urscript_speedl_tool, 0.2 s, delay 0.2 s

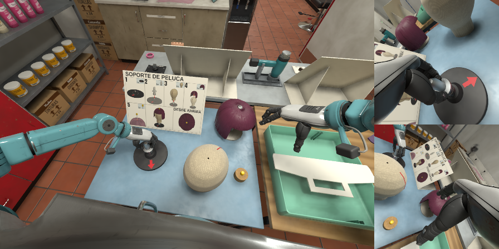R 276 384 244, 0 100 0, -57 0 82, 96, tips 15 -12 123, 21 106 124, 4 106 125. L -184 620 328, -2 100 0, -96 -2 -29, 30, tips 15 -24 124, 21 -69 126, 4 -69 126. Base. Head 10 54. Camera 710, 0 81 59, 100 0 0

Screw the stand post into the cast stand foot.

speedl(in_tool([0.000, 0.000, 0.000, 0.00, 0.00, 0.00]), a=5) # right
rq_move(0) # right
set_thumb([0.000, 0.000, 0.000]) # right
set_index([0.000, 0.000, 0.000]) # right
set_middle([0.000, 0.000, 0.000]) # right
speedl(in_tool([0.004, -0.006, 0.000, -0.01, 0.00, -1.64]), a=5) # left
rq_move(177) # left
set_thumb([0.000, 0.000, 0.000]) # left
set_index([0.000, 0.000, 0.000]) # left
set_middle([0.000, 0.000, 0.000]) # left
set_base([0.000, 0.000, 0.00])
set_head([0.00, 0.00])
